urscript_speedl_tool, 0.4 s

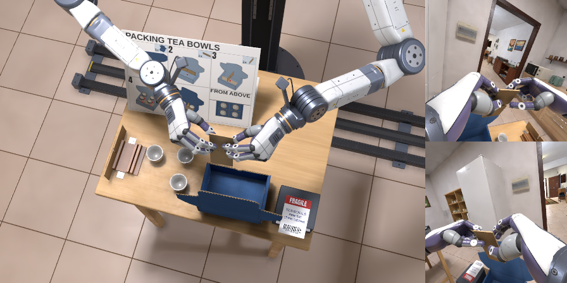R -62 1118 393, 78 48 -40, -19 -42 -89, 21, tips 15 29 124, 24 65 125, 7 65 126, -10 41 62, -22 39 57. L -19 1123 383, -88 48 1, 19 32 93, 0, tips 15 -40 124, 23 -54 126, 6 -53 125, -10 -43 56, -22 -42 51. Base. Camera 1478, -5 94 33, 100 5 0

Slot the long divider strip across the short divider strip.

speedl(in_tool([-0.047, -0.025, -0.123, -0.10, -0.14, 0.22]), a=5) # right
rq_move(198) # right
set_thumb([0.000, 0.000, 0.000]) # right
set_index([0.000, 0.000, 0.000]) # right
set_middle([-0.003, -0.002, 0.000]) # right
set_ring([0.000, 0.000, 0.006]) # right
set_little([0.000, 0.000, 0.002]) # right
speedl(in_tool([0.000, 0.000, 0.000, 0.00, 0.00, 0.00]), a=5) # left
rq_move(255) # left
set_thumb([0.000, 0.000, 0.000]) # left
set_index([0.000, 0.000, 0.000]) # left
set_middle([0.000, 0.000, 0.000]) # left
set_ring([0.000, 0.000, 0.000]) # left
set_little([0.000, 0.000, 0.000]) # left
set_base([0.000, 0.000, 0.000])
